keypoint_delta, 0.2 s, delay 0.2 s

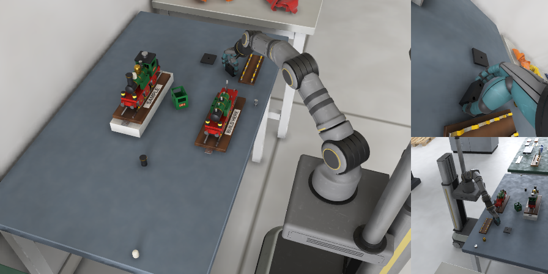R 90 1035 1322, 0 100 0, -54 0 84, 52, tips 13 5 105, 20 70 106, 6 71 105. Base. Camera 1061, -1 74 68, 100 1 0

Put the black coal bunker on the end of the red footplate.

R499490497490499516510499485t501522498i499490499m499487498 B500500500
